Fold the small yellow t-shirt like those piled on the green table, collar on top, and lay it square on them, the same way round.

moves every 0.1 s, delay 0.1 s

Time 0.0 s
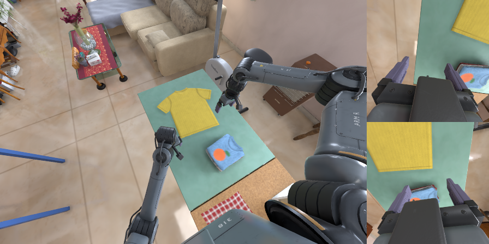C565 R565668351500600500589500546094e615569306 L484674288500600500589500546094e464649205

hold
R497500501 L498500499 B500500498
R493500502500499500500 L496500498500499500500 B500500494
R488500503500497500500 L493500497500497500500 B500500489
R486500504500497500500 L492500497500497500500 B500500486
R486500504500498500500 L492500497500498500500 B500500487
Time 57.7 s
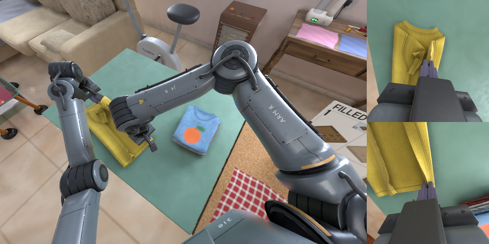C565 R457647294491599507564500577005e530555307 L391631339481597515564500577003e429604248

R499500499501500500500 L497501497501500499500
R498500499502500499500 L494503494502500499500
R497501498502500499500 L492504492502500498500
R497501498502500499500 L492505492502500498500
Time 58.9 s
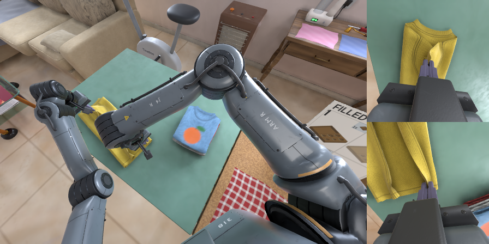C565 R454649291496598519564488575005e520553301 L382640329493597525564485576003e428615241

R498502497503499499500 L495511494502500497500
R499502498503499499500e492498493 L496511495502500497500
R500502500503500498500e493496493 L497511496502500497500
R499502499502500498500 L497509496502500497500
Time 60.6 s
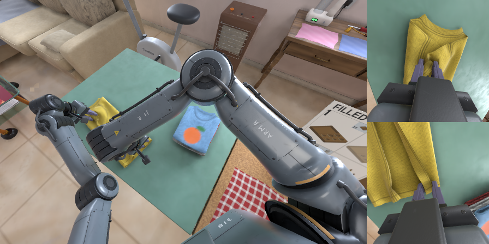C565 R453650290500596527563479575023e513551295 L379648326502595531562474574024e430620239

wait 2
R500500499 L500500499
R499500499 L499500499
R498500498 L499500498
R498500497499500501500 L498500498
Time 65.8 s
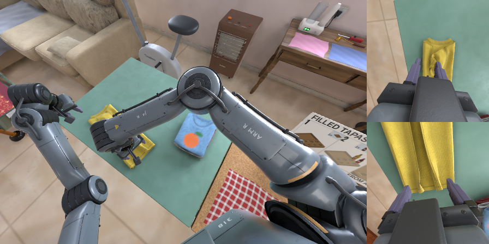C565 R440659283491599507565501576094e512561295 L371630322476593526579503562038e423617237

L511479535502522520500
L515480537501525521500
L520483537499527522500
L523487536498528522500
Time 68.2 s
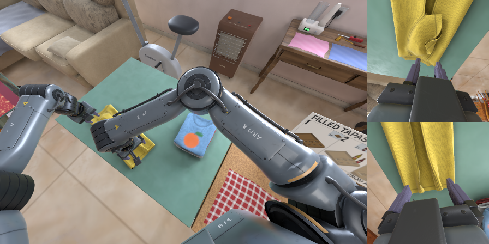C565 R440660283491599506565501576094e512561295 L376653324482596521439506421038e403573240

L491498487496503500500e500496500
Re499498499 L494499493497501500500e501496500
L498502497
hold
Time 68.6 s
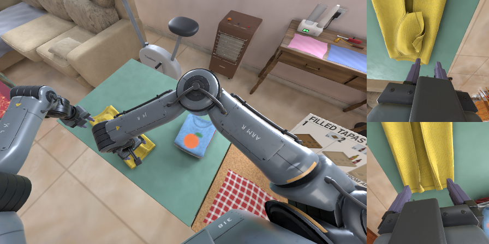C565 R440661283491599507565501576094e511562295 L371654319483597515435500424038e403572239

hold
hold
R505501504499500500492 L500504500501500500500
R512502509499500500480 L501509500501501499497
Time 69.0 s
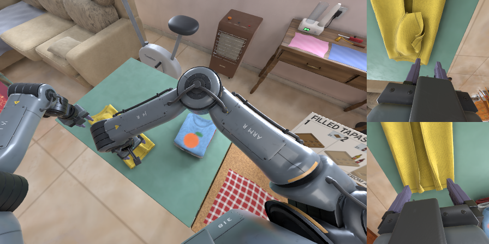C565 R440660283491599507565501576094e512561295 L371652318483597514436500423038e403571240

R516503512498500500500 L501511501502500498500
R517504514498500500465 L500512501
R517505514497500500500 L499513500502500499500
R518506513497499500460 L500514500502501498500
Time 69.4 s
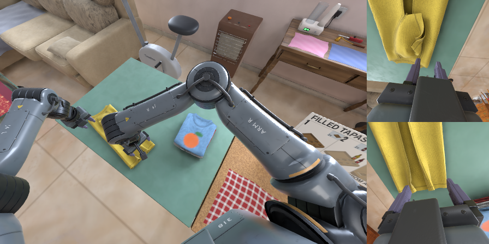C565 R446661288491600504565503576087e518562301 L371657319485597517436503423035e402573238

R516507512497499500470 L501515500502500498500
R513508511497500501474 L501515501503500498497
R508508507497500501500 L500514500
R504509504498500500500e503502502 L499512500502500499500
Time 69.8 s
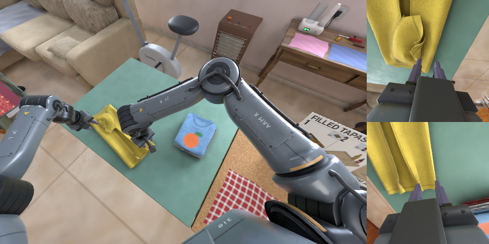C565 R453664294491600499564507576032e526564306 L372663319487597520435507424032e400577237

R502510502 L500512500
R501510501 L500511500
R501510500 L500510500
R500509501 L500509500
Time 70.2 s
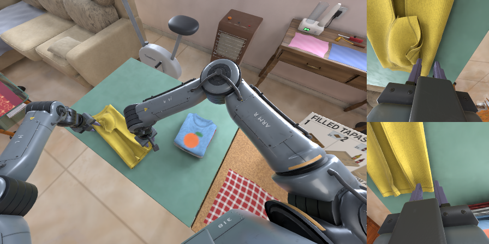C565 R454668295491600497564508576032e526566307 L372669319488597522435509424032e400580236

R500509501 L500507500
R500507500 L500505500
R500504500
hold
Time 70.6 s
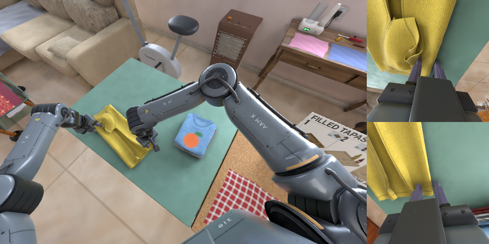C565 R455672295491600497564508576032e526569307 L372672319488597522435509424032e401582237

hold
hold
R500500500499500500500 L500501500
R500501500 L500502501
R500502500 L500503501
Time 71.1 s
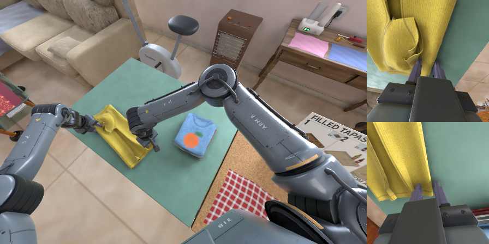C565 R454673295491599497564509576032e526569307 L372672319488597522435509424032e401582237

R500502500 L500503501
R500503500 L500504500
L500504500
R500502500
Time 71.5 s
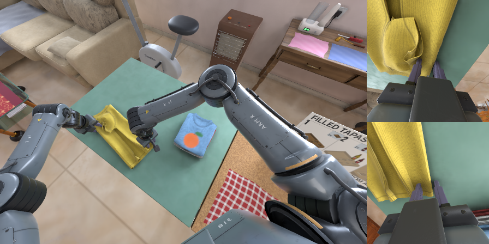C565 R454674295490599496564509576032e526570307 L372673319488597522435509424032e402583237

hold
hold
hold
R500502500501500500494 L500504500500500500493
L500503500
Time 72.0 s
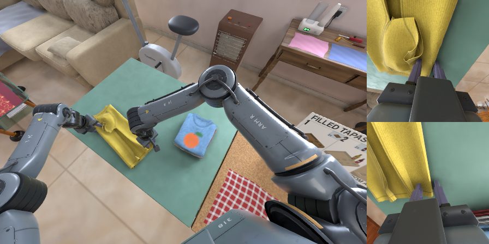C565 R454674295491599496564509576032e526570307 L372673319489597521436509424032e403583238

hold
L500503500500500500504
L500504500500500500505
R501503500
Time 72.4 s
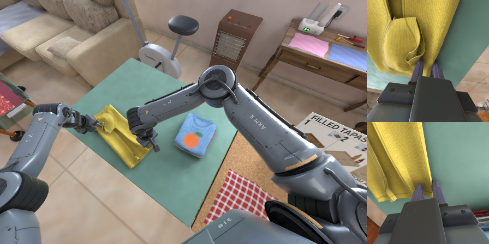C565 R454673295490599497564509576026e526570306 L372673319489597522436510424025e403583238

R501503500500500500493 L500503499500500501494
L500504499
hold
hold
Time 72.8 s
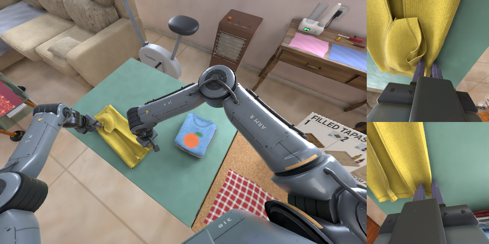C565 R454673295490599496564509576020e526570306 L372673320489597522435510424020e403583238

R502503500501500499494 L500504498499500500495
hold
hold
L500505497
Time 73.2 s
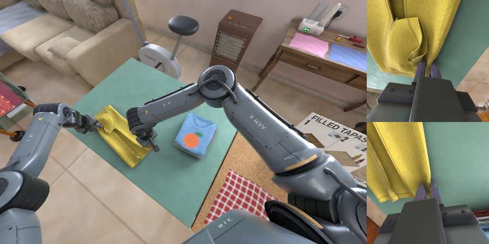C565 R454673295490599497564509576015e526570306 L372673320489597522435510424016e403583238

R502503500500500500494 L500505498500500501494
hold
hold
hold
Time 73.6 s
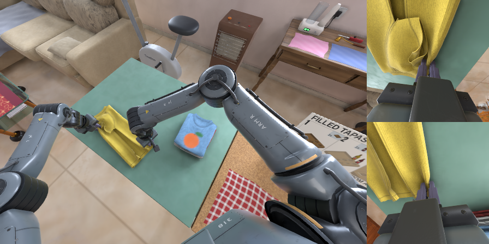C565 R454673295490599496564509576010e526570306 L372673320489597522435510424011e403583238

R502504499501500499497 L499505496499500500496
L499505496499500500504
hold
R503503499500500500500 L500505497
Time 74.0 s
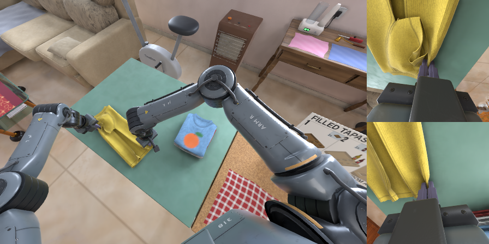C565 R454673295490599497564508576006e525570306 L371673320489597522435510425006e403583238

L500505497499500501490
R502504499500500499490
hold
hold
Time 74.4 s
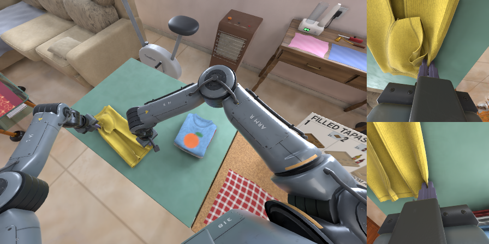C565 R454673295491600497564509576004e526570306 L371673320489597522435510425005e403583238

R502503499500500500500
hold
R502504498
hold
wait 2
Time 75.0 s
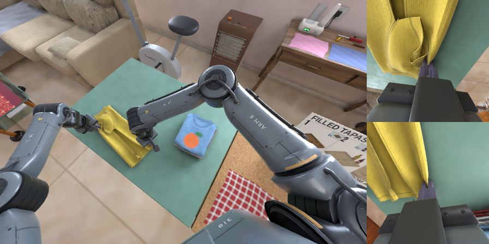C565 R454673295490599497564509576004e526570306 L371673320489597522435510425004e403583238

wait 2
R503502500 L500503496499499500500
R504500502500498499500 L500501495
R504499504 L500500495499499500500
R503498505501498500500 L499499496499498500500
R504498507501496500500 L499499497500497500500
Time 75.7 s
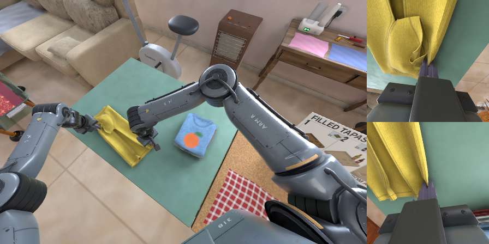C565 R455673296491600497563508577004e526569307 L371672319489597521436509424004e402582238

R505499510501495500500 L500499497500496499500
R505500513501494500500 L502500495500495499500
R506500516501493500500 L503500495500493499500
R507500518501493500500 L503501494500492498500
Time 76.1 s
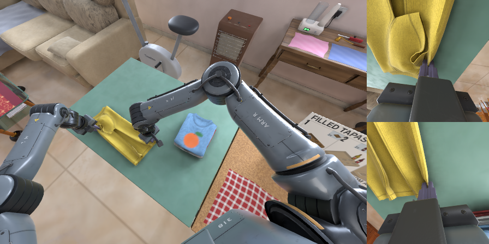C565 R457672301491600498557507582004e528568308 L372672317488597520441510420004e401582236

R507501519501492500500 L504501494501492498500
R507501520501491500500 L504500493501492499500
R508500520502491500500 L505500491500491498500
R508500521502490500500 L507500492500490498500
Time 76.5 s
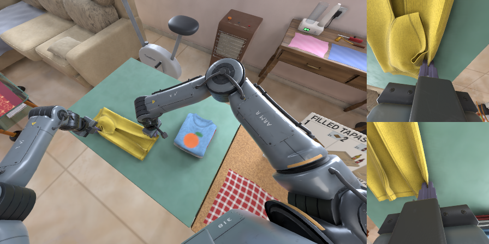C565 R460673309491600498546506588004e531567309 L373672314488597520452512413004e397583232

R507500523502490500500 L508501492500490498500
R507500523502490500500e501493500 L508500491500490498500
R506500522502490500500 L509500491500490498500
R505500521502490500500 L510501491500490498500
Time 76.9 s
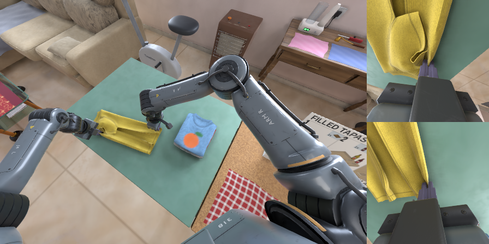C565 R463673319491600499532503595004e533565310 L376672310488598518466513407004e394584228

R506501521502490500500e503503501 L511502490500490498500
R506500521502490500500e505507502 L512500491500490498500
R505500520502490500500 L512500491500490498500
R504500520502490500500 L513500492500490498500
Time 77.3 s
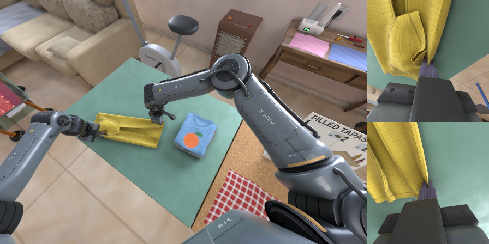C565 R466672328491600501517501599004e534565311 L381672306488598517481514403004e392584225

R504500519502490500500 L514501492500490498500
R503500517502491500500e501504501 L513501491500491498500
R503500516502492500500e501505501 L513500492500491498500
R503501515502492500500e501506500 L512500493500492498500
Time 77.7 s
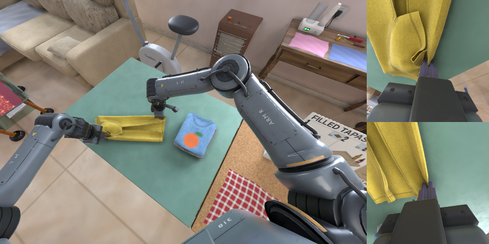C565 R467672337491600502502498600004e534565311 L387672303488598515496515401004e390586222

R502500514502492500500e500504500 L512500493499493499500
R502500512502493500500e500503500 L512501493499493499500
R502500511502494500500e500503500 L512500494500493498500
R502501510502495500500e500502499 L510500495500494499500
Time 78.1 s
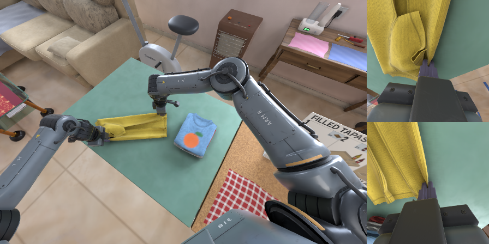C565 R468672343491599504490495599004e534567311 L393672300489598514508515401004e390587220

R501501508501495500500e498502499 L509500496500495499500e499497501
R501500508501495499500e498503499 L509500496500495499500e499493500
R501500507501496500500e499503499 L508500497500496499500e499494501
R501501503e501502501
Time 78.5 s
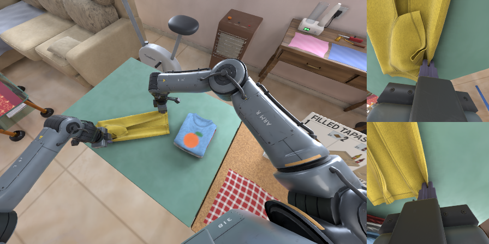C565 R469672347491599505483494598004e534569311 L397672298489599513517515403004e389586220

R501500501500499500500 L502500499
R500500501
hold
hold
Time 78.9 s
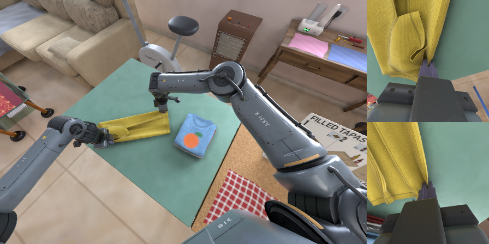C565 R469673348490599505480494598004e534570311 L398673297490599513519514403004e389586220

hold
hold
R500500503501498500500 L503500499500498500500
R500500506501496500500 L507500498500496499500
R500499508501495500500 L510500497500495499500e500496503
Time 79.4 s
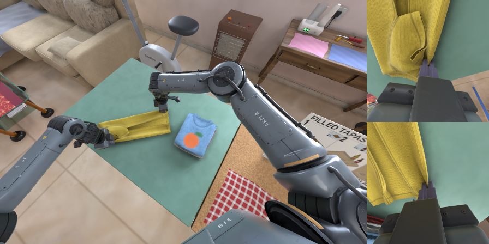C565 R469673349490599505478493597004e534570311 L399673297490599512521514403004e389586220

R500499508502495500500 L511499496500494499500e500494504
R500499509502495500500e499504499 L511498496500494499500e500496502
R500500510501494500500e498506499 L512499496500494499500e501496502
R500501509501493500500e498506499 L514500495500493499500e501493503
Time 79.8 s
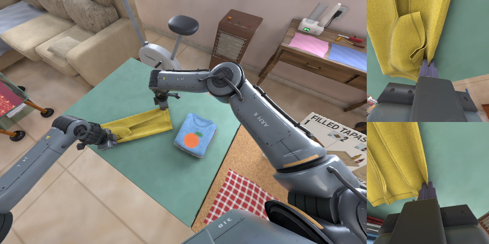C565 R469672353490599506471491595004e533570310 L404672295490599512529514405004e389584221

R500500509502493500500e498505499 L516500495499493499500e502492506
R501500510502493500500e497504499 L517500495499492498500e502492506
R501500510502492500500e497504498 L518500494500492498500e501492506
R500500510502491500500e497504498 L519500494500492499500e502492505
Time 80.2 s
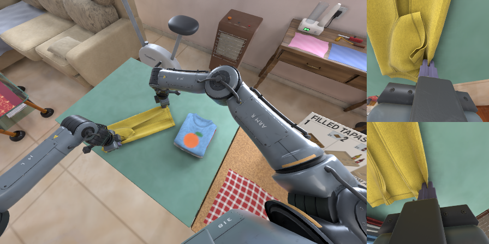C565 R469672357489599508460489591004e532573310 L411672293491599510540513409004e390580223

R500500509503491500500e498504499 L520500493499492499500e502496507
R501500509503492500500e499505499 L522500493499491498500e503496508
R501500509502492500500 L522500493500491498500e504493507
R500500509502491500500 L523500494500491498500e505496508
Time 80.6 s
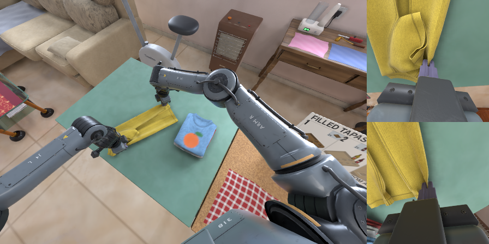C565 R469672361488599509449486585004e531575309 L421672290491599508552512415004e391578225

R499500508502491500500 L524500494499491498500
R500500508503491500500 L524500494499491498500e506499508
R500500507503491499500e497504498 L524501494499491499500e509494510
R500500506502491499500 L525500494500491499500e509494512
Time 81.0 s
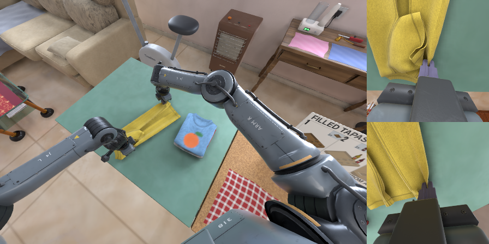C565 R469672365487598511437483576004e530575308 L431672287493600507564510424004e393576229

R500501505502491500500 L525500494500491498500e509497511
R500500504502491500500 L525500495499491498500e510495512
R500500504502491500500 L525500496499491498500e511498512
R500501504503492500500e503502501 L524500496499491498500e509501511
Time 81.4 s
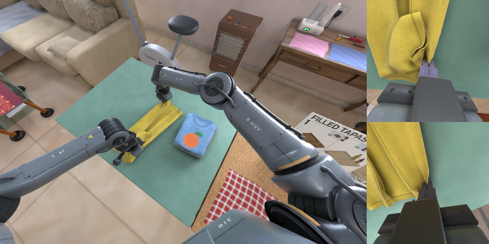C565 R469672367486598512427481566004e529576308 L442672285494600505574508433004e398574234

R500500502502492500500e504502502 L523500496500492499500e511497510
R501501500502493500500 L523500496500493499500e512495512
R500499501502493500500 L522500496499493498500e511495511
R500500501502493500500 L520501497499493499500e510501509
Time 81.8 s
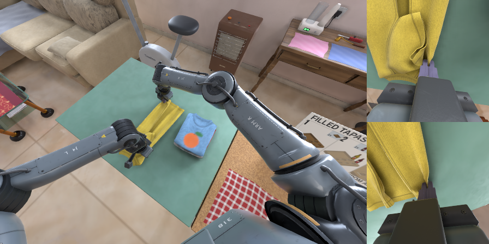C565 R469672368484598514420479557004e530576309 L453672283496600504582506443004e402573239

R501500499502493500500 L519500497500493499500e510505508
R501499500502494500500 L518499498500494499500e510502508
R500502500501495500500 L517501498500495499500e508498507
R500500500501496500500 L515500498500495499500e509495507
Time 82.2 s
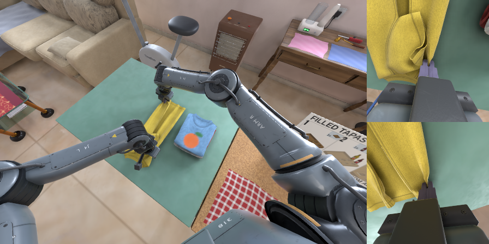C565 R469672368483597515415478548004e532575310 L461672282496600503587504451004e407574243

R500499499501496499500e501503500 L512499498499496499500e508494507
R500500500 L507500500
R501502499500499500500 L502501499
hold
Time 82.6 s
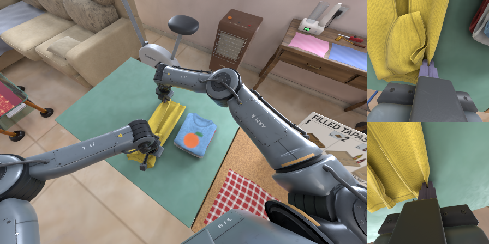C565 R469671368483597515413478544004e533575310 L465671281497600502589503455004e410571246

hold
hold
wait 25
R500501500498500498500 L500501500
R500502500497500497500 L500502500
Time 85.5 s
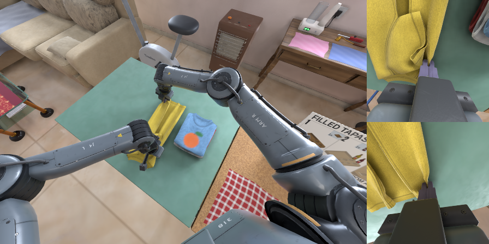C565 R469671368483597515413478544004e534575310 L465671281497600502589503455004e410571246

R500502500497500496500 L500503500
R500501500497500496528 L500502500500499500528
L500501499
hold
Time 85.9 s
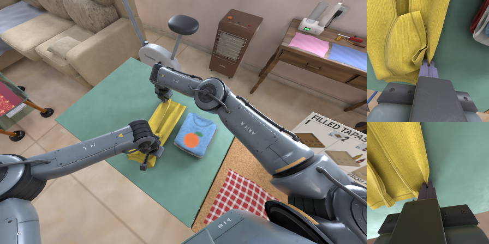C565 R469672368488599510412485545004e525579305 L465672281497600502589503455004e411572246

hold
hold
hold
hold
